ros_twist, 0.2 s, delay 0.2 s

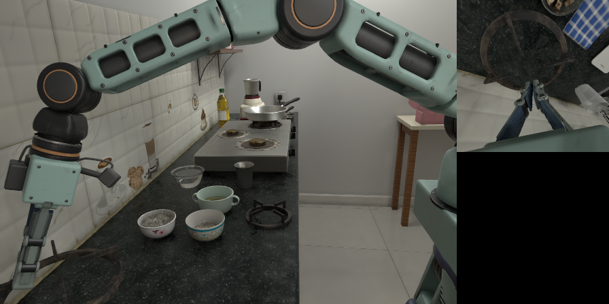R 735 267 210, 28 29 -92, -71 70 1, 4. Base. Camera 339 587 501, 22 -93 -29, -98 -21 -6

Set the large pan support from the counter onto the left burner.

twist: {linear: {x: 0.000, y: 0.000, z: 0.000}, angular: {x: 0.00, y: 0.00, z: 0.00}}
gripper: {position: 0.000}
cmd_vel: {linear: {x: 0.000, y: -0.142}, angular: {z: 0.00}}
